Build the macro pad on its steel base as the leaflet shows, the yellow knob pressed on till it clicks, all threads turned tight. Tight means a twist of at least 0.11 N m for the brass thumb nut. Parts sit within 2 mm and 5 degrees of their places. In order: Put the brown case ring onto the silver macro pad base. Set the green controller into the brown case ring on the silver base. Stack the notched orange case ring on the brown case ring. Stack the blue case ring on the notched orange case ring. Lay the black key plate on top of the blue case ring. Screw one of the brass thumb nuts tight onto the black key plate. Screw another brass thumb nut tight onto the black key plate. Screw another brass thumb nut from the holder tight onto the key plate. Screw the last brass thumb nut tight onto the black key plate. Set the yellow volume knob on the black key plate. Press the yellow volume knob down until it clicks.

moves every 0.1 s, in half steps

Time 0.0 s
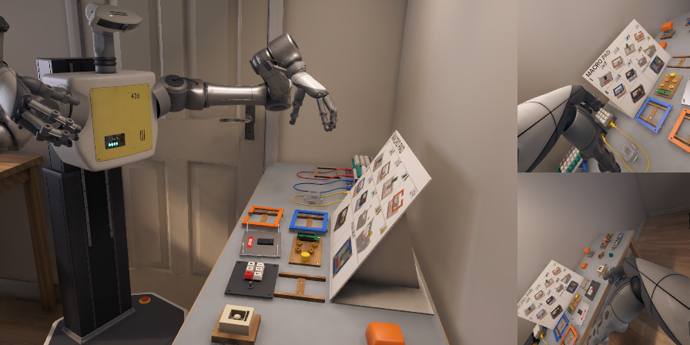C517 R411537454579542544529538412104t509490633i525612635m507613635r489613631e314576443 L539557552500600500418500557104t509510633i525388635m506387635r489387631e518549646

R499498503 L499498503
hold
Lr499511501
Lr499545493
Li501500500r500563468
Lr501552444
Lr502523451
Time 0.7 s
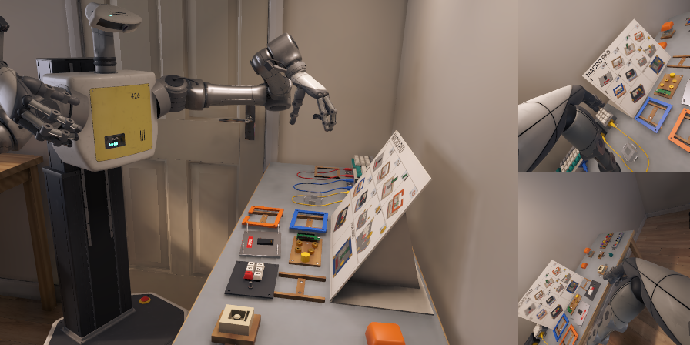C517 R411537454579542544529538412104t509490633i525612635m507613635r489613631e314576443 L539557552500600500418500557104t509510633i526388635m506387635r488453598e518549646

hold
Lr500500492
hold
hold
Rr500489501
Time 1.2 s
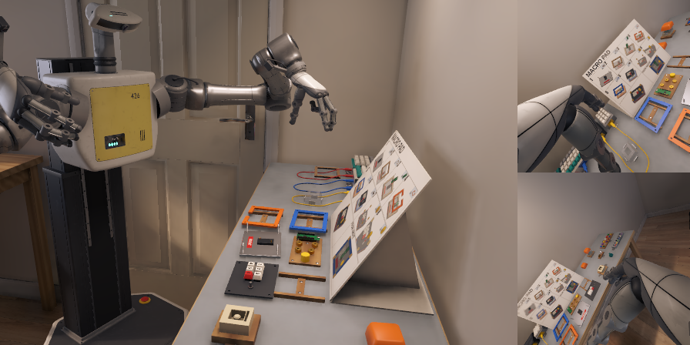C517 R411537454579542544529538412104t509490633i525612635m507613635r489613631e314576443 L539557552500600500418500557104t509510633i526388635m506387635r489457572e518549646

Rr499455493
Ri501500500r499437468
Rr500448443
Rr500477450
Rr501496474
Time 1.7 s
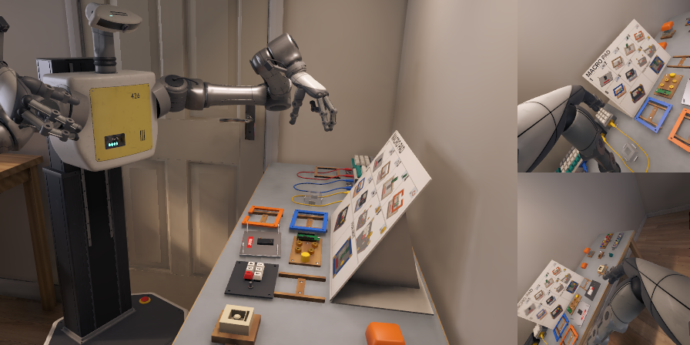C517 R411537454579542544529538412104t509490633i526612635m507613635r488543575e314576443 L539557552500600500418500557104t509510633i526388635m506387635r489457572e518549646

hold
hold
B501497502
B503489509
B507478518
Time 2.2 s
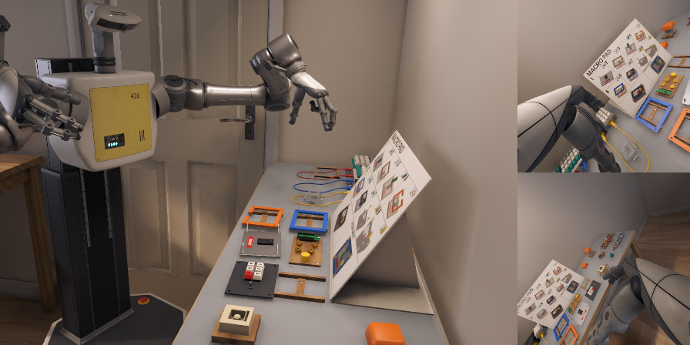C517 R412537453579542545530538413104t509490633i526612635m507613635r489543572e315576441 L539558553500600500417500556104t509510633i526388635m506387635r489457572e517549645

B512466528
B516456535
B518448542
B521442548
B523437552
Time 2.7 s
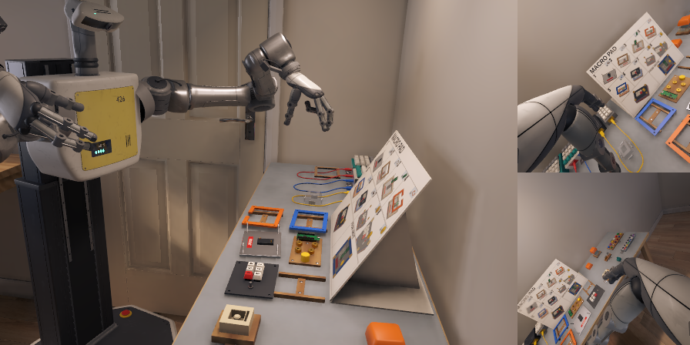C517 R424537433571542556542538418104t509490633i526612635m507613635r489543572e328576411 L535557550500600500410500543104t509510633i526388635m506387635r489457572e503549640

B524435554
B524434555
B523436553
B522439550
B520445545
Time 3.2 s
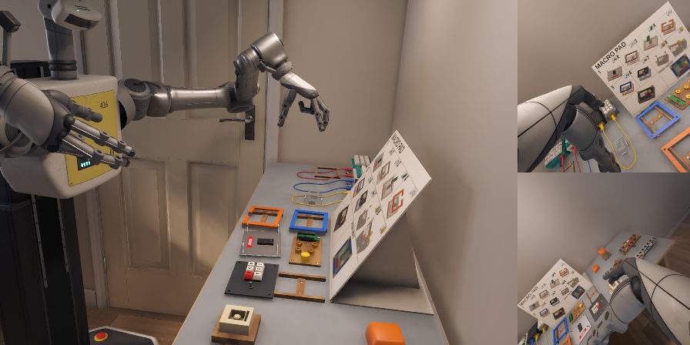C517 R444537411560541569557539427104t509490633i526612635m507613635r489543572e354576371 L532557546500600500403500526104t509510633i526388635m506387635r489457572e483549629

B517453540
B513462532
B509472523
B505483513
hold
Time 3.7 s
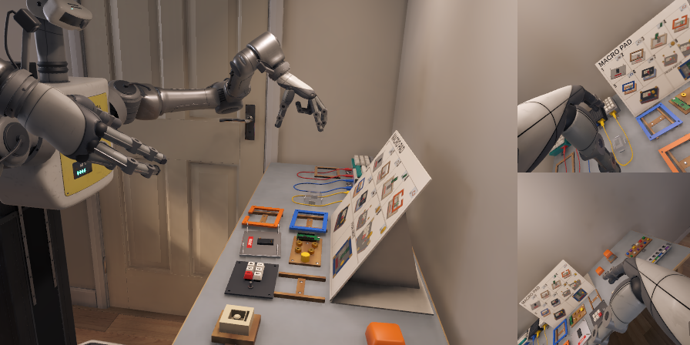C517 R455537402553541574563539433104t509490633i526612635m507613635r489543572e372576352 L531557545500600500402500517104t509510633i526388635m506387635r489457572e473549622

hold
hold
hold
hold
hold
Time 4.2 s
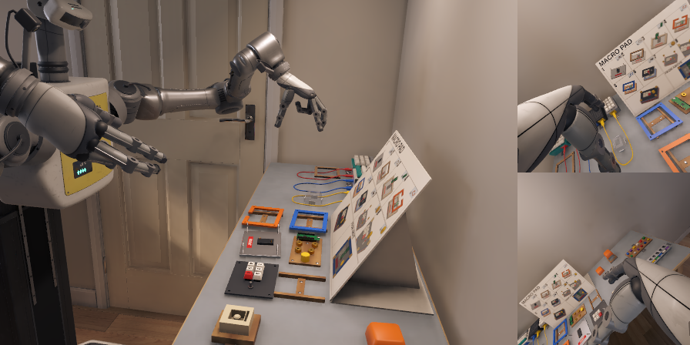C517 R455537403554542574563539432104t509490633i526612635m507613635r489543572e372576352 L531557545500600500402500517104t509510633i526388635m506387635r489457572e473549622

hold
hold
hold
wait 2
L500498500
L504496498500502496500
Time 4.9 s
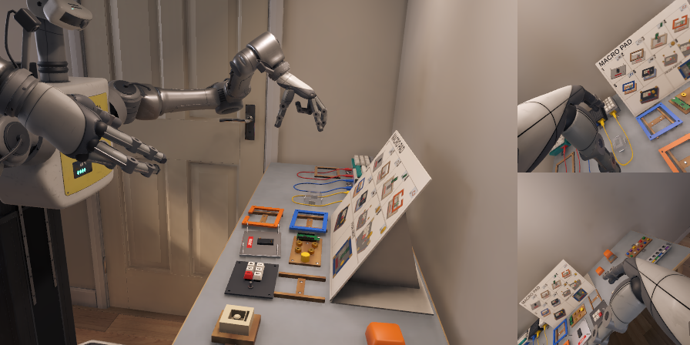C517 R455537403554542574563538432104t509490633i526612635m507613635r489543572e372576352 L531557545500600500402500517104t509510633i526388635m506387635r489457572e473549622

L509494496500506489500
L519492492500510485500e500500500
L525488488502514478500e497496503
L532482483503518471500e497496503
L535478479505522465500e497500503
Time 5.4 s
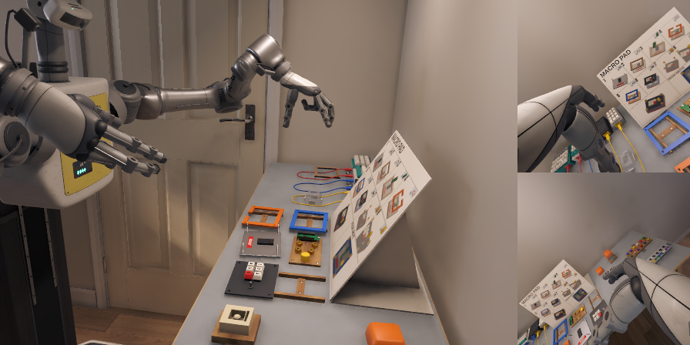C517 R455537403554542573563538432104t509490633i526612635m507613635r489543572e372576352 L537555542515599501405514527104t509510633i526388635m506387635r489457572e472549622

L538474476509526459500e497498503
Re502502499 L538468472513532452500e496500506
L533464465517536446500e494500507
L526460457521542440500e494504507
L516458450529548434500e494504507
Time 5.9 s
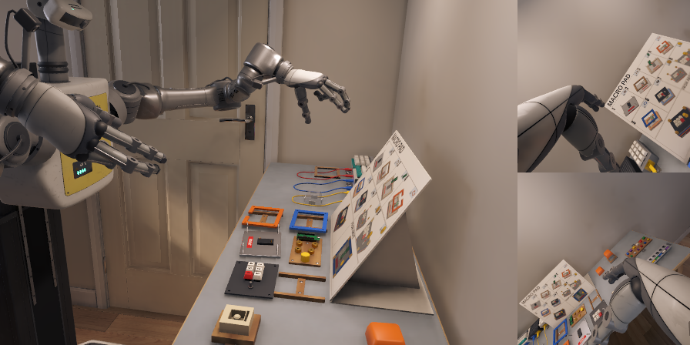C517 R455537403554542574563538432104t509490633i526612635m507613635r489543572e372576352 L548546534555583503430544556104t509510633i526388635m506387635r489457572e471548623

L503456443534552430500e493498509
Re502502499 L492452443536552429500e490492513
L485442448536552429500e489486515
L478436455536552429500e484480519
L468442459539554430500e482478520
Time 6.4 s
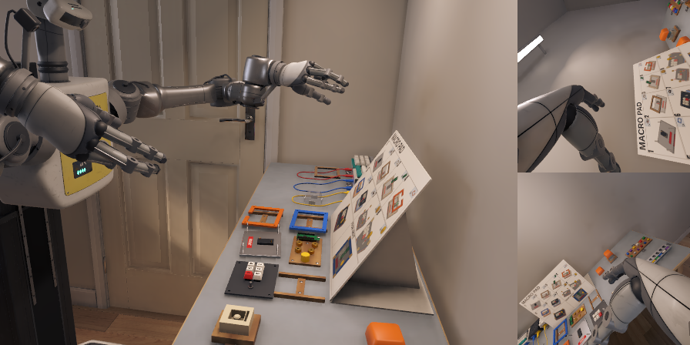C517 R455537403554542574563538432104t509490633i526612635m507613635r489543572e372576352 L548531519592537489493545589104t509510633i526388635m506387635r489457572e469544627

L456458462545554430500e482474518
L445476466549556430500
L434502471557558427500
L417522475568560418500
L394536478581558400500e476462516
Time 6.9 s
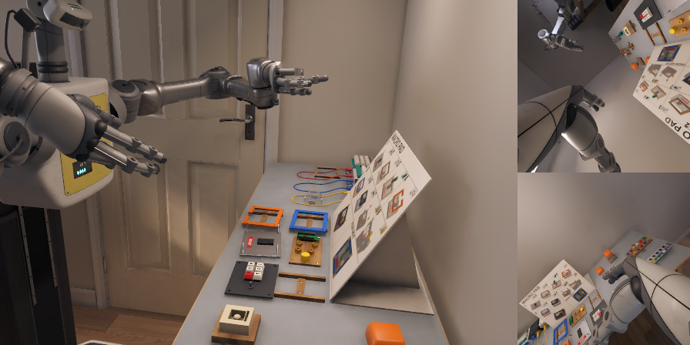C517 R455537403554542574563538432104t509490633i526612635m507613635r489543572e372576352 L533526509586491449549484586104t509510633i526388635m506387635r489457572e463537631

L382550485585556386500e473460518
L389574498588554382500
L403590516588556387500
L420604537591556394500
L442614558592554402500
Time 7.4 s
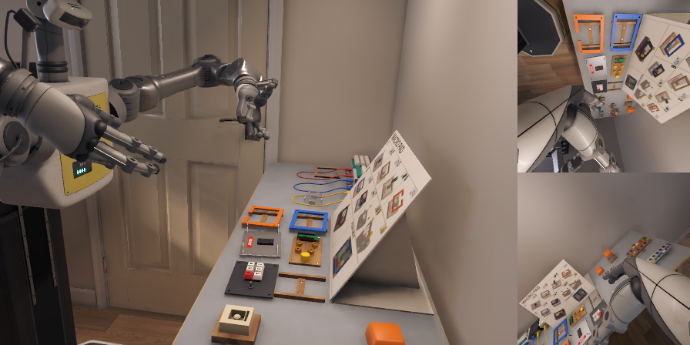C517 R455537403554542574563538432104t509490633i526612635m507613635r489543572e372576352 L505545508532487406512402518104t509510633i526388635m506387635r489457572e454527637

L460614577593554410500
L480610594594552419500e468470513
L499598608593548426500e468468511
L512582620592542435500e468472511
L523564627589536442500e470478510
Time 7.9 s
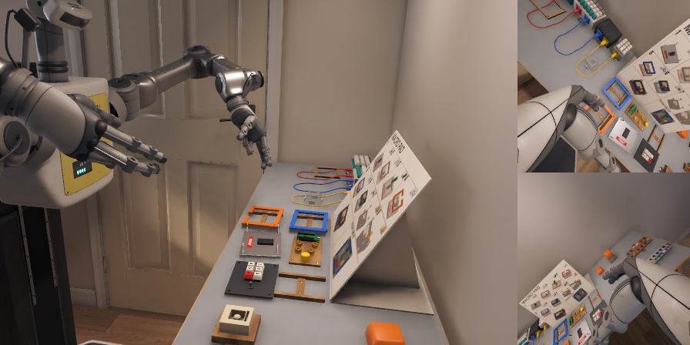C517 R455537403554542574563538432104t509490633i526612635m507613635r489543572e372576352 L500575533502552415440433457104t509510633i526388635m506387635r489457572e445520641

L530546628587532449500e473482509
L533530625583526455500e475484508
L534514620577520462500e477488507
L532500610569516468500e477490507
L530490600562512473500
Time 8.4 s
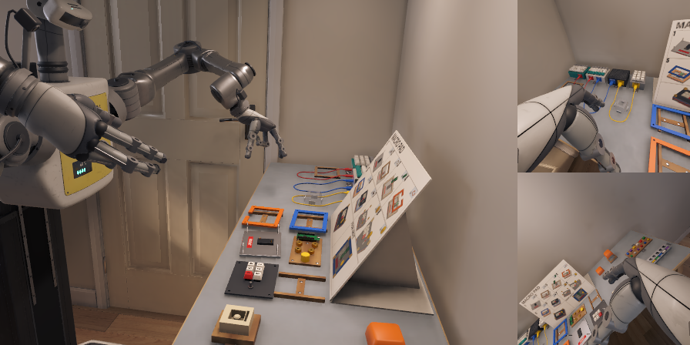C517 R455537403554542574563538432104t509490633i526612635m507613635r489543572e372576352 L509584566516592465414495448104t509510633i526388635m506387635r489457572e436516644

L525484589556508477500
L520482576548504480500
L514480561539502484500
L511482547532502487500
L507484534523500493500
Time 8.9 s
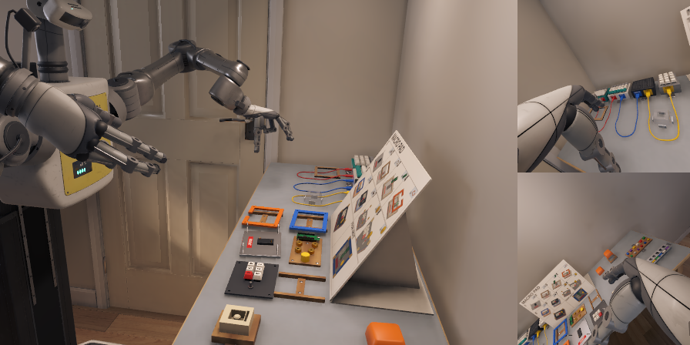C517 R455537403554542573563538432104t509490633i526612635m507613635r489543572e372576352 L515580585530595501414528457104t509510633i526388635m506387635r489457572e432516645

L502490521514500497500
L499494509506500498500
L499498503
hold
hold
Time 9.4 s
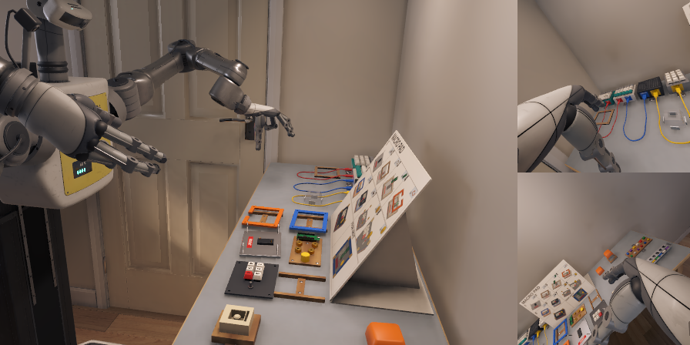C517 R455537403554542573563538432104t509490633i526612635m507613635r489543572e372576352 L516579588532595507415532459104t509510633i526388635m506387635r489457572e432516645

hold
hold
L496498502
hold
L496498502
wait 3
R499500503
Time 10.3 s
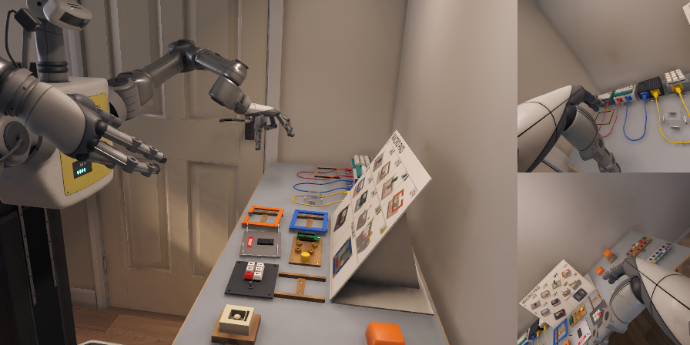C517 R455537403554542573563538432104t509490633i526612635m507613635r489543572e372576352 L516579588532595507415532459104t509510633i526388635m506387635r489457572e431516646

R504500505498498501500
R511502511496498502500
R519506516492496501500e516482496 L498498501
R526510522490494502500e529482497
R533512528486494503500e536476494
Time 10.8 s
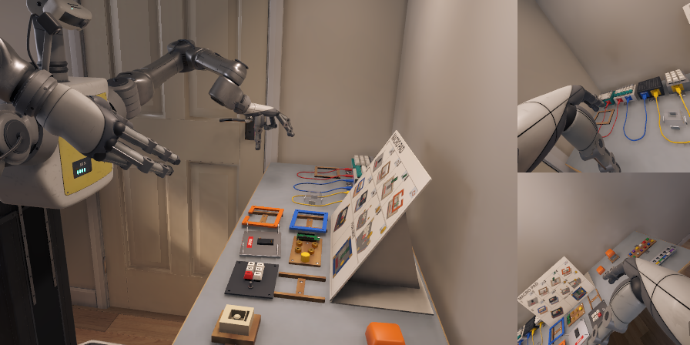C517 R459539406551546573564536433104t509490633i526612635m507613635r489543572e375573351 L515579588532595507415532459104t509510633i526388635m506387635r489457572e431516646

R539516532484494504500e538468493
R542518535480492504500e540464492
R544522538478492505500e543458493
R545526538474492504500e543452493
R544532534472492505500e542444498
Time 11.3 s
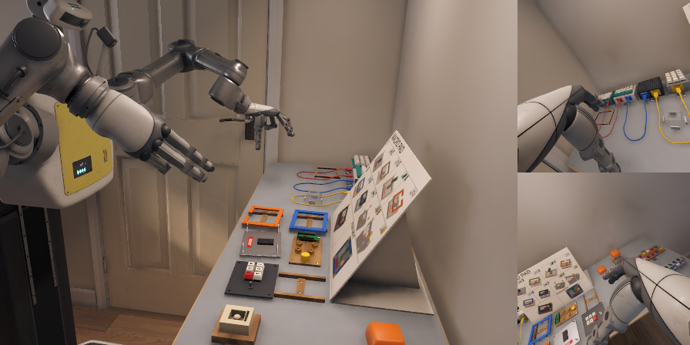C517 R471546415543562565568525431104t509490633i526612635m507613635r489543572e386563350 L516579588532595507415532459104t509510633i526388635m506387635r489457572e431515646

R544534530469492504500e540442499
R542536524467494505500e536436498
R538540515465494504500e531434502
R535542505463496504500e522430502 Le504500498
R529542492463498504500e517428504
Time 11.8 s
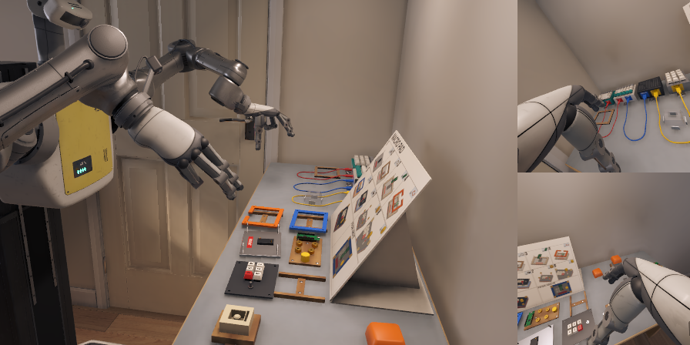C517 R482557419536581546571508430104t509490633i526612635m507613635r489543572e394547350 L516579588532595507415532459104t509510633i526388635m506387635r489457572e432515646

R525540481462500502500e510430504
R520538470462500502500e504436505
R514538460465502504500e496434506
R509536449467502503500e488440507
R502530441467504503500e486446508
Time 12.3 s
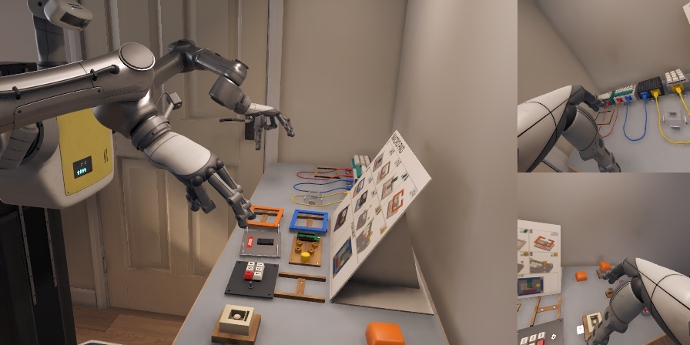C517 R486568408534592518571488430104t509490633i526612635m507613635r489543572e394530351 L516579589532595507415532459104t509510633i526388635m506387635r489457572e431516646

R497526439469504504500e483454507
R492524437472506505500e481458506
R488524434476506503500e477464507
R484520435477506503500e474470504
R482518440480506504500e475476502
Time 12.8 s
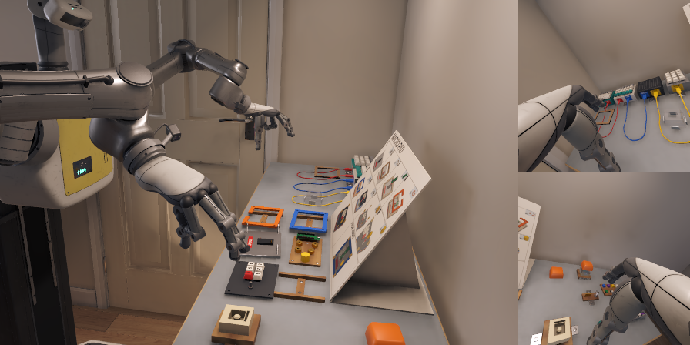C517 R484574390531595495568474431104t509490633i526612635m507613635r489543572e387519353 L516579588532595507415532459104t509510633i526388635m506387635r489457572e431516646

R480516445484506504500e477482503
R480516452486504503500e477486503
R481512458488504503500e482488503
R482510466490504502500e486492502
R485508474493502503500e490494502
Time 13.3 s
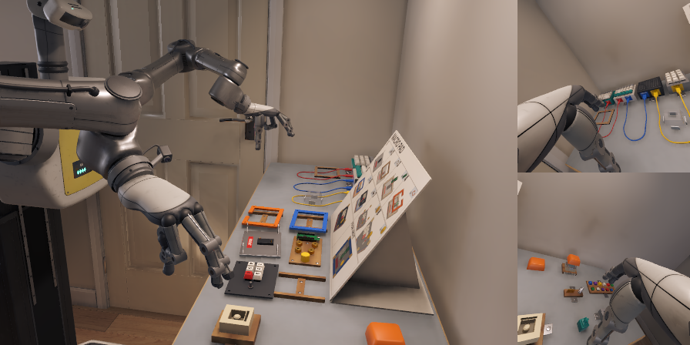C517 R480578379528595484566469432104t509490633i526612635m507613635r489543572e381515353 L516579588532595507415532459104t509510633i526388635m506387635r489457572e431516646

R488508481494502502500
R491502489
R494500496
hold
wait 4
R496498502
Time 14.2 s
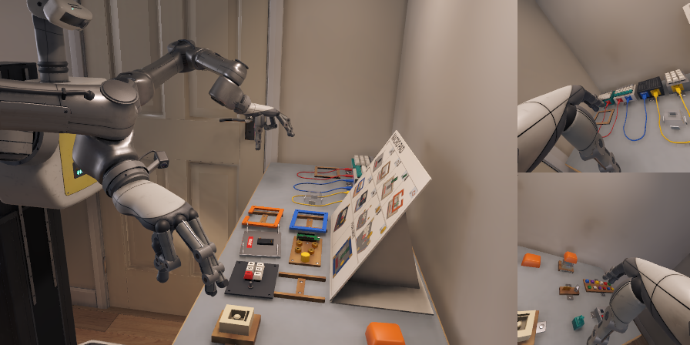C517 R478579377528595483566468432104t509490633i526612635m507613635r489543572e379515353 L516579588532595507415532459104t509510633i526388635m506387635r489457572e431516646

hold
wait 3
Li498500500m500510500
Li495500500m499537491
Li492500500m499558467
Li493500500m500549451
